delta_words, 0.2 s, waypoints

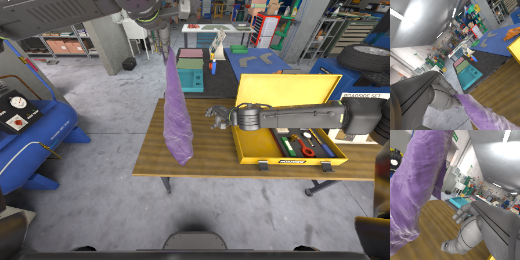R 67 400 420, -36 91 21, -30 -33 89, 48, tips 13 8 105, 18 71 105, 4 68 105, -11 70 103, -24 69 93. L -82 129 428, 0 97 26, -1 26 -97, 0, tips 10 -33 106, 14 -43 105, 2 -40 106, -10 -38 102, -23 -40 92. Base. Head 0 48. Camera 1421, 0 74 67, 100 0 0

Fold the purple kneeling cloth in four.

R right 12 up 6 near 8 open 2t500499500i500501500m500502500r500501499l501504499 L right 0 tipaway 0t505477490i502513494m502507496r500499500l500500500 B500500500
